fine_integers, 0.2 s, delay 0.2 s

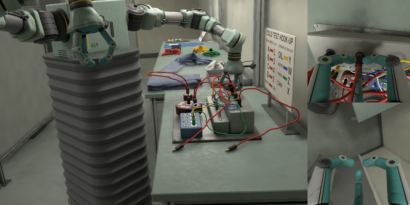R 474 -290 414, 25 -4 -97, 95 -17 26, 22, tips 0 -19 133, 16 10 133, -16 10 132. L 367 523 136, -7 1 -100, 97 -23 -7, 22, tips 0 19 132, 17 -9 133, -16 -10 132. Base. Camera 1193 -758 561, -70 65 -29, 69 72 -8
47434,-28999,41397,22468,18847,2474,2200,0,-1936,13251,1600,960,13260,-1638,958,13227,36735,52290,13568,-24226,-19090,754,2190,0,1872,13234,1681,-935,13267,-1611,-989,13228,0,0,0

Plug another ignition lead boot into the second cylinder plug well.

47451,-29018,41369,22473,18852,2474,2222,0,-1943,13254,1634,933,13235,-1610,965,13297,36788,52263,13597,-24244,-19087,747,839,0,1372,13234,932,-514,13277,-1165,-671,13226,-7,-4,2
